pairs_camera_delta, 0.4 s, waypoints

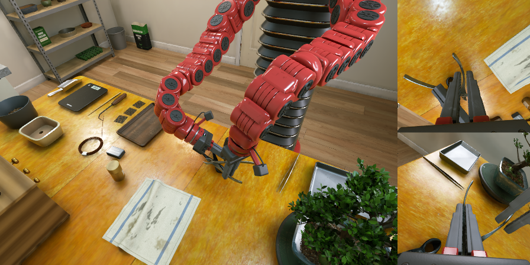R 114 91 703, 83 55 9, -18 42 -89, 3. L 87 122 639, -12 64 76, -86 32 -40, 10. Camera 679, -7 -70 -71

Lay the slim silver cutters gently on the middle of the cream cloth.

R: position x=-1 y=-1 z=+0 rotation rx=-0.1 ry=+0.0 rz=+0.1 grip=-3 | L: position x=+1 y=-6 z=-6 rotation rx=+0.4 ry=-0.1 rz=+0.0 grip=+3
